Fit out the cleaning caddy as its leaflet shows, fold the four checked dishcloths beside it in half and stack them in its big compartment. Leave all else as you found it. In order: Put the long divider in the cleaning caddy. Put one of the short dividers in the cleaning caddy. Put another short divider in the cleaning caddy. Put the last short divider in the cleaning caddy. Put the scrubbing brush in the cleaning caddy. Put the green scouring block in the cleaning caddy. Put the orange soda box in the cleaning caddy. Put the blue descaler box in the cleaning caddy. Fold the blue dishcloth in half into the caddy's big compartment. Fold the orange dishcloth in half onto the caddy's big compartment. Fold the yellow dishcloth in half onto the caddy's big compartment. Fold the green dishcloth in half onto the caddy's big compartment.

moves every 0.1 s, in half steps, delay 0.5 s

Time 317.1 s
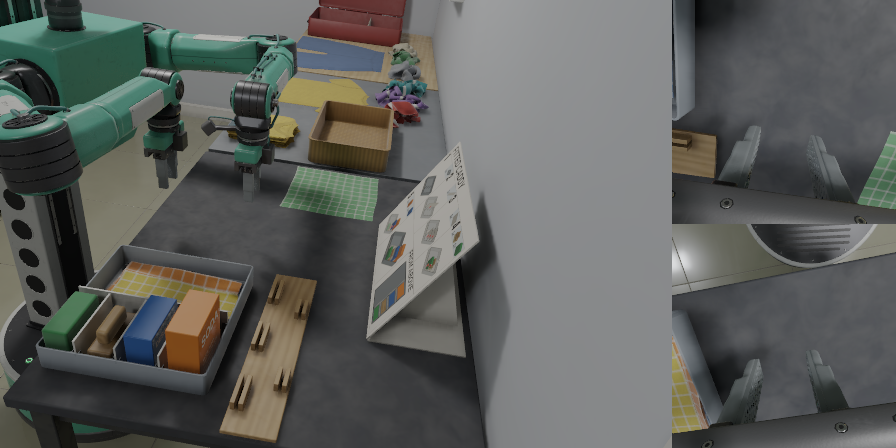C532 R419650514500600500515500599040e399592424 L468650506500600500515500599043e471596598

hold
hold
hold
hold
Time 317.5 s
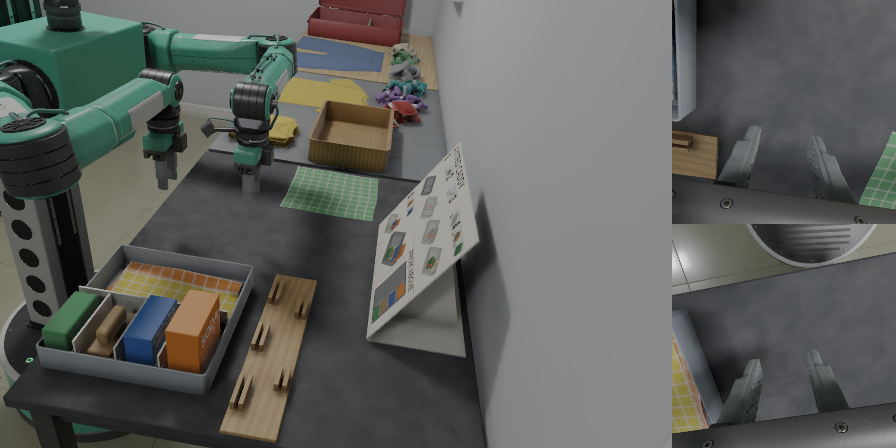C532 R419650513500600500515500599040e399592423 L468650505500600500515500599043e471596598

R507500510 L507498510
R514500517 L514500517
R524500527 L524500527
R533502533 L531500534
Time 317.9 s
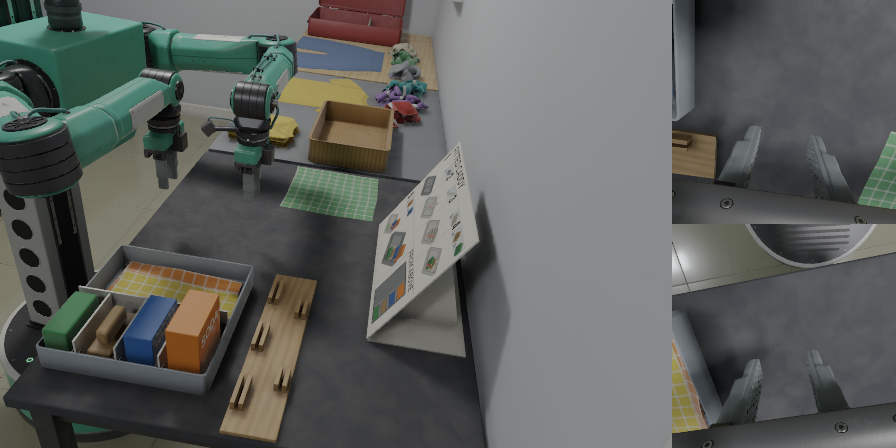C532 R419650513500600500515500599040e399592423 L468650505500600500515500599043e471596598

R541502542 L541502542
R549504549 L547504547
R556504556 L554504553
R558504559e551498557 L559502557e507502549
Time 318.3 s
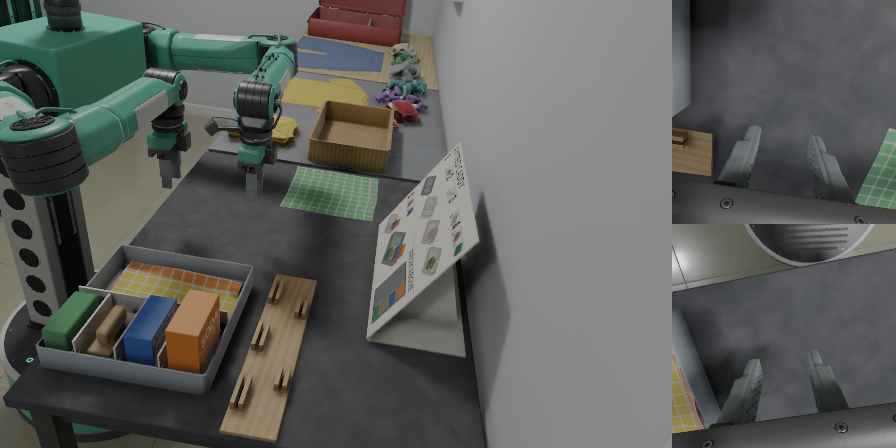C532 R423650516500600500515500599040e403592426 L472650509500600500515500599043e472597601

R558504559 L560502558e504498548
R560504558 L560502558
R560504558 L559504557
R560504558 L559504557
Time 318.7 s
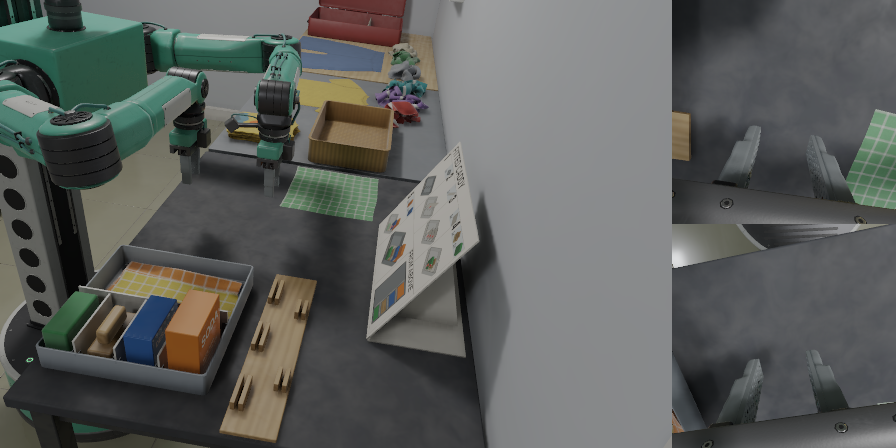C532 R435651527500600500515500599040e414593436 L483651519500600500515500599043e474598610

R559504557 L557504558
R559504557 L559502557
R559506557 L559502557
R559508557 L559506557500500500500e499506530
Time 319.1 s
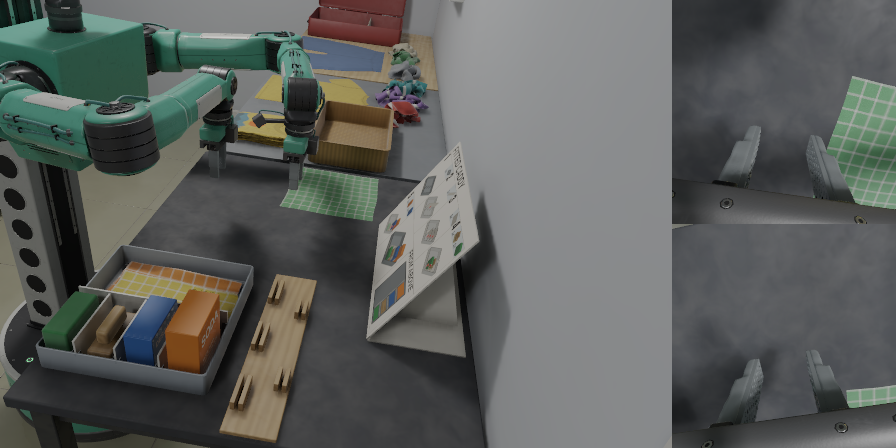C532 R448652539500600500515500599040e424593449 L496652532500600500515500599043e475599621

R559510557 L558510555e498502526
R559514557 L556514553
R558520555 L555522552
R556524553 L555526552
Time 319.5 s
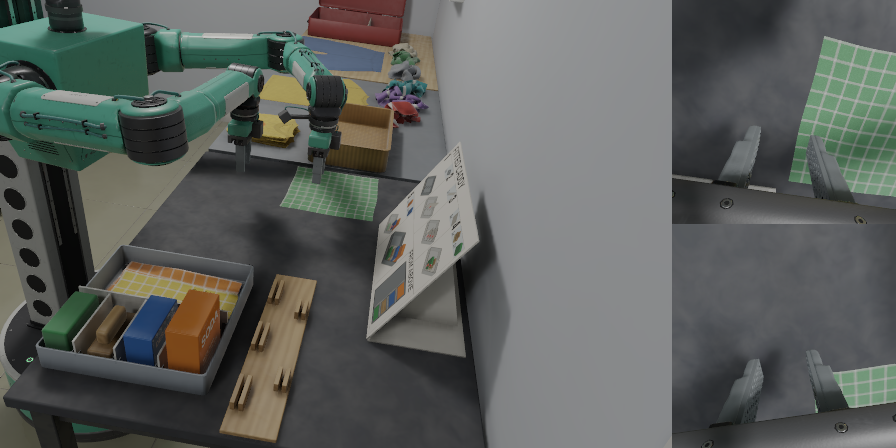C532 R462654552499600500515500599040e432595463 L510654544500600500515500599043e475601629

R554530550 L554532550
R551534550 L551534550
R549534546 L549536546
R546530541 L545534540499500498500e500518500
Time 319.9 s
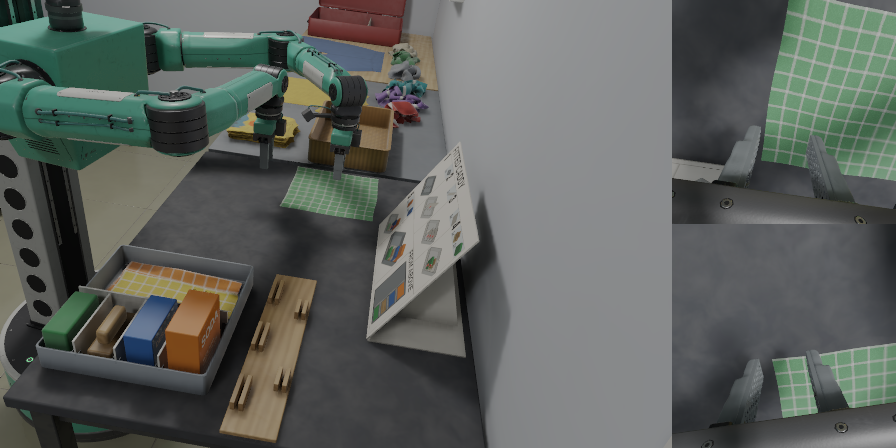C532 R475658564499600500515500599040e437597478 L522658556500600500515500599043e474602635

R538526534 L536528534e502510496
R529520528 L529522528
R520516522 L522516521
R515510514 L515510514
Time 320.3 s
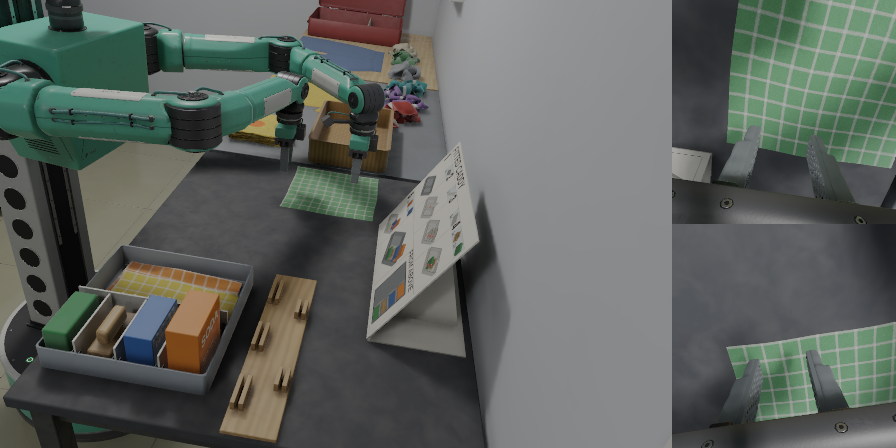C532 R487665575499600500515500599040e441603494 L534666567500600500515500599043e474607638

R506504505 L506504505
L500498500
hold
hold
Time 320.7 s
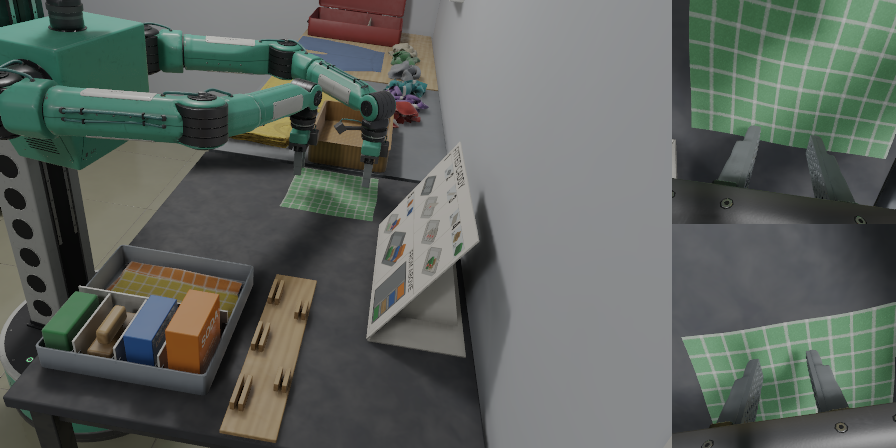C532 R493670581499600500515500599040e441606504 L540672573500600500515500599043e474609639

hold
hold
hold
L496496498
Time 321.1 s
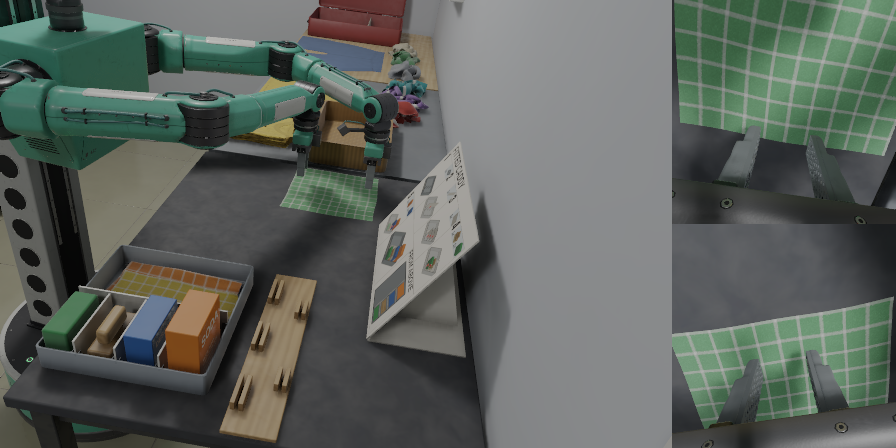C532 R494671581500600500515500599040e441607506 L541672574500600500515500599043e474609638

R498496497 L495496496
hold
R498498497
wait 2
R497502499 L497502499
R497508499 L498508501
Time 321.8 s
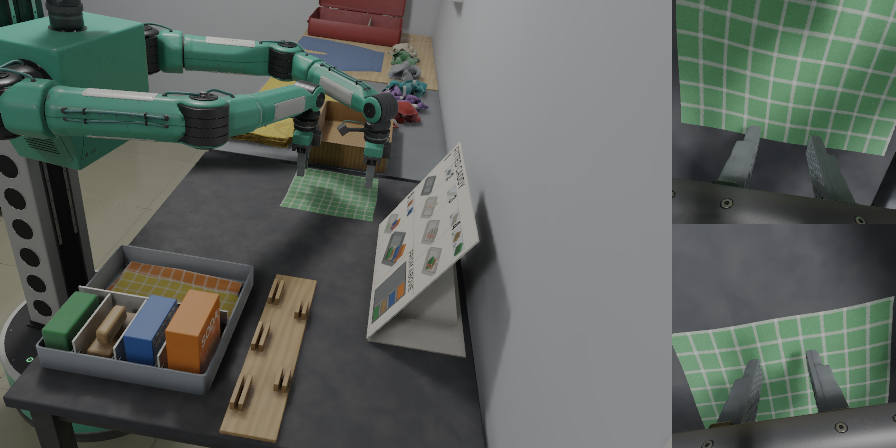C532 R494670581500600500515500599040e441607506 L541672574500600500515500599043e474609638

R498514497 L498516504
R498518497 L499520506
R498522497 L499524506
R498524497 L499526506
R499524498 L498526504
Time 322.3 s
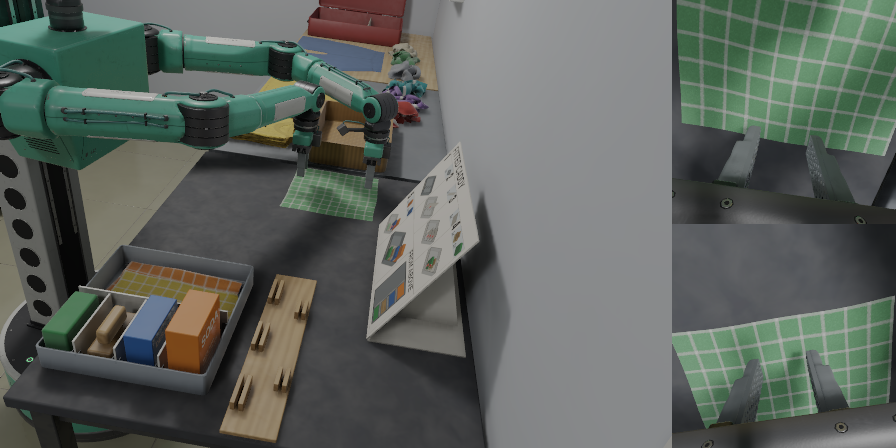C532 R494671581500600500515500599040e441607506 L541673574500600500515500599043e474610638

R499522498 L497522502
R496518498 L497516499
R496512498 L497510499
L497504499
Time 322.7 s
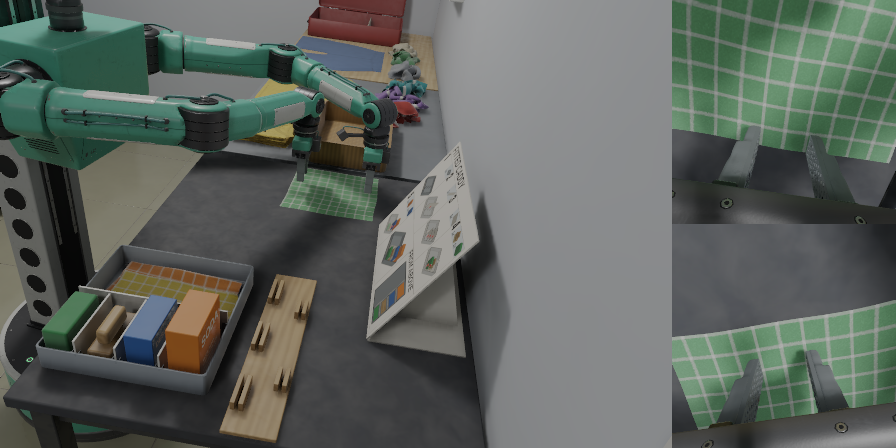C532 R494677581500600500515500599040e441610506 L541678575500600500515500599043e474613639

hold
hold
R497498499
R497500499 L499500498
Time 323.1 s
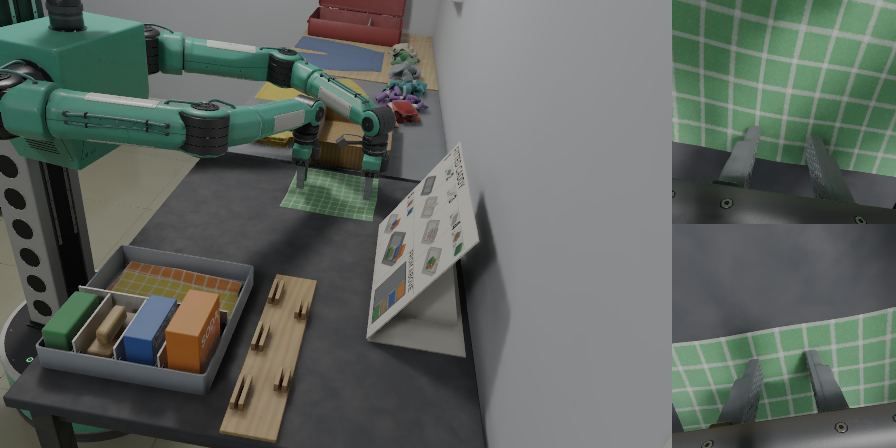C532 R494681580500600500515500599040e441613506 L541683575500600500515500599043e474615639

R499504498 L499502498
R499504498 L496504498
R497504499 L496504498
R497504499 L497506499500500500497
R497504499500500500497 L497506499500500500504
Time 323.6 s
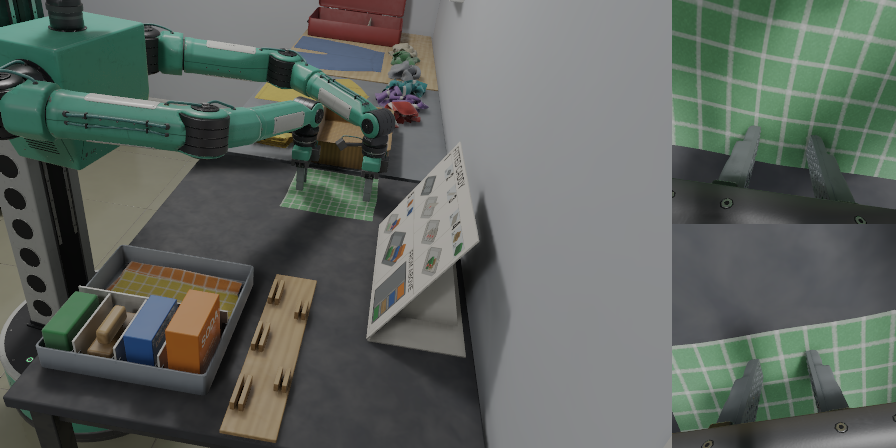C532 R494681581500600500515500599040e441613506 L541683575500600500515500599043e474615639

hold
L496506498500500500490
L496506498500500500490
L497506499500500500509
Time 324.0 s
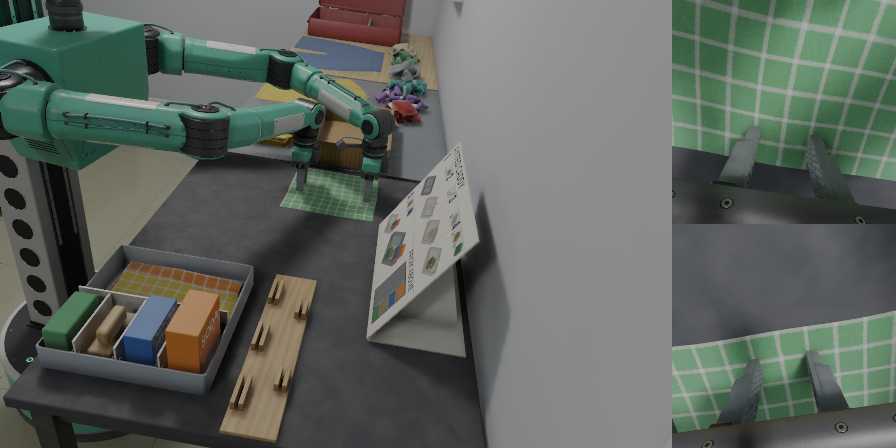C532 R494682580500600500515500599040e441613506 L541684575501600500515500599041e474616639

hold
R497506499500500500495 L497506499500500500496
hold
R496504498 L497504499
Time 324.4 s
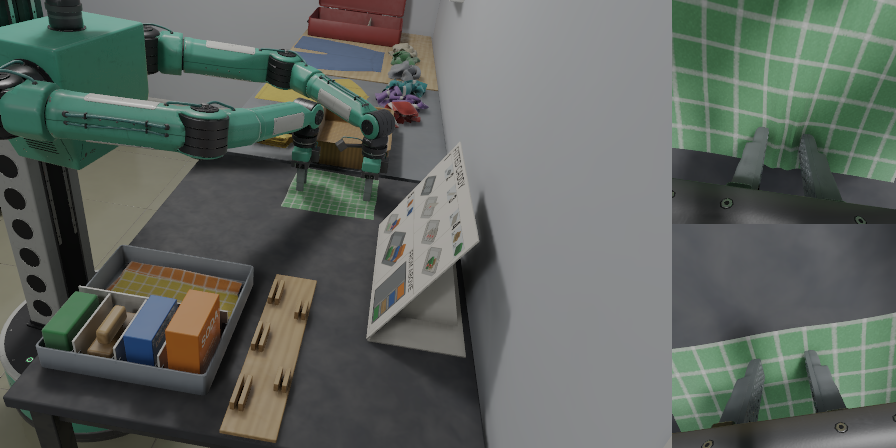C532 R494682581500600500515500599038e441613506 L541684575501600500515500599028e474616639

hold
R496504498500500500494 L497506499500500500495
hold
R497504499500500500495 L497504499500500500494
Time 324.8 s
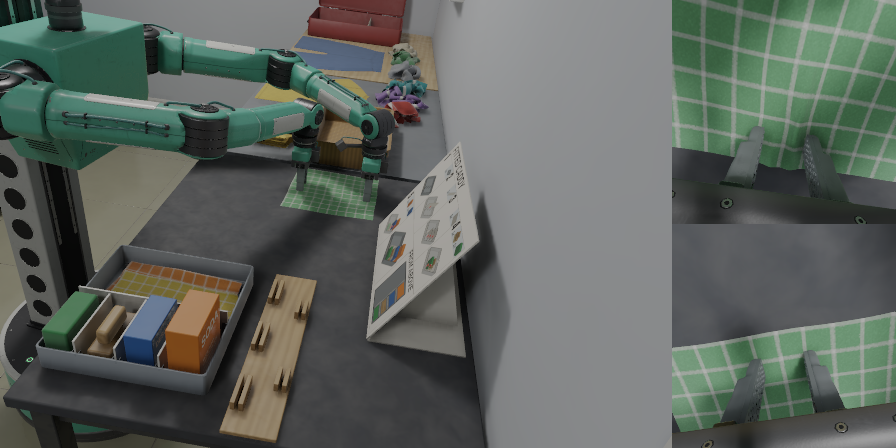C532 R494682581500600500515500599033e441613506 L541684575501600500515500599033e474616639

hold
R499504498500500500495 L497506499500500500495
hold
R499504498500500500495 L497506499500500500495
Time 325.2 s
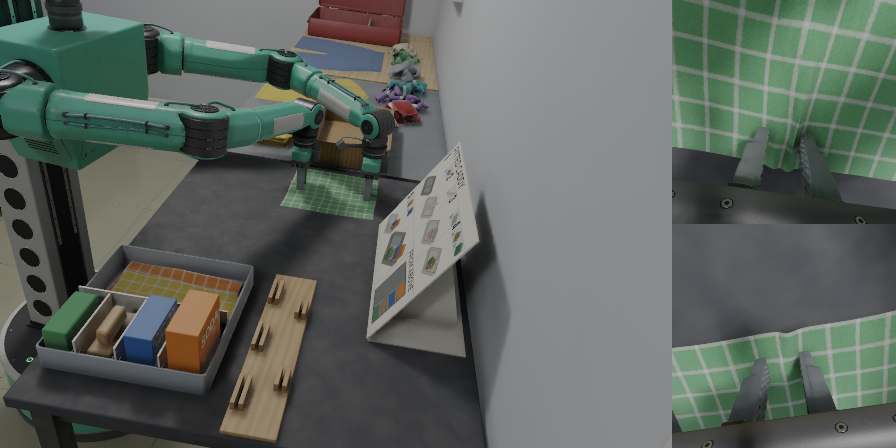C532 R494682581500600500515500599028e441613506 L541684575501600500515500599029e474616639

hold
R496504498500500500495 L497504499500500500495
hold
R498506497500500500497 L496506498500500500497
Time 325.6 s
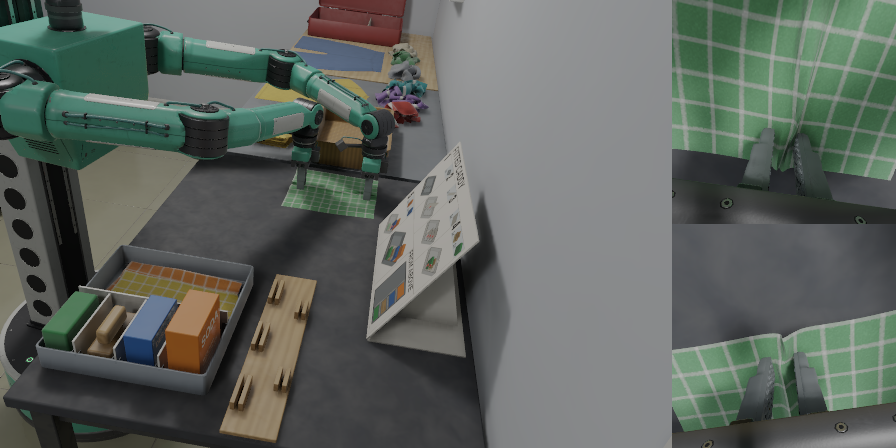C532 R494682581500600500515500599019e441613506 L541684575501600500515500599019e474616639

hold
R499504498 L497506499500500500495
hold
hold
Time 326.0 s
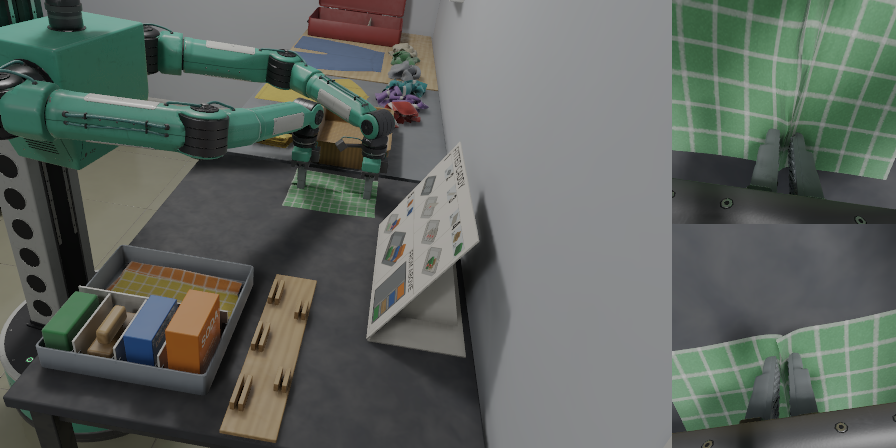C532 R494682581500600500515500599009e441613506 L541684575501600500515500599009e474616639

hold
hold
hold
hold
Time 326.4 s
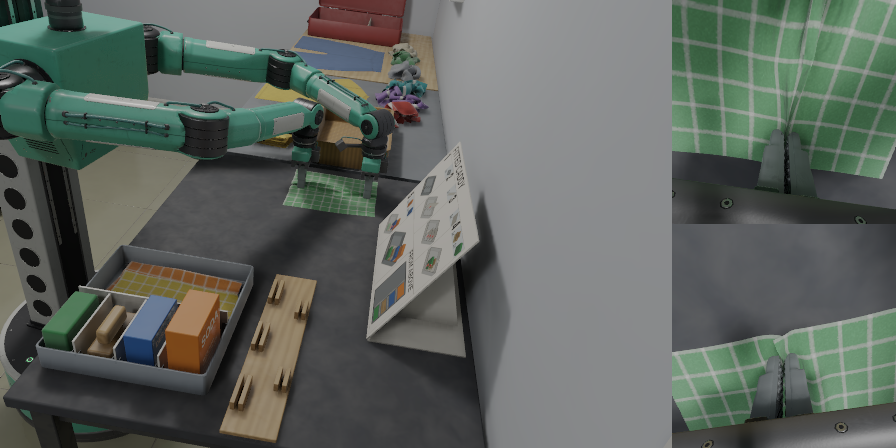C532 R494682581500600501515500599004e441613506 L541684575501600500515500599002e474616639

hold
R498506497
hold
R498504497
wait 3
L499504498
hold
hold
L497506499500500500500
hold
R497506499
hold
hold
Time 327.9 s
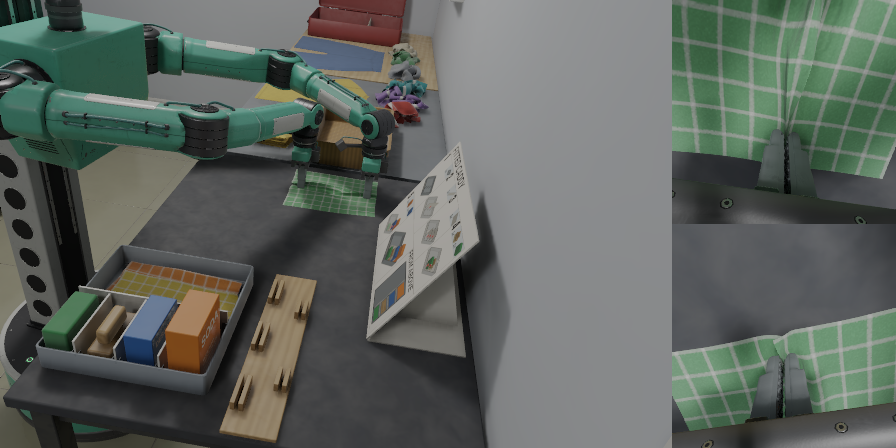C532 R494682581500600500515500599003e441613506 L541684575501600500515500599002e474616639

R498504497
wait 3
L497504499
hold
hold
L499506498
hold
hold
R497506499
hold
L497504499
hold
R498504497 L499506498
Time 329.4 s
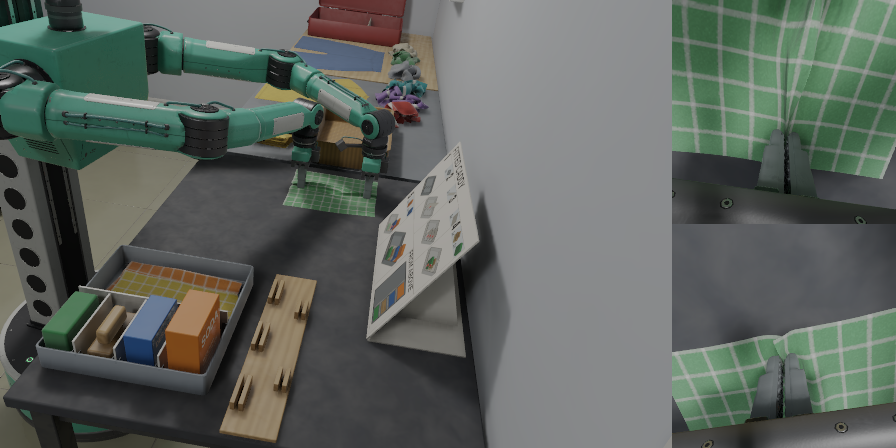C532 R494682581500600500515500599003e441613506 L541684575500600500515500599002e474616638

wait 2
R497504499500498500495
hold
R496506498
L497504499
hold
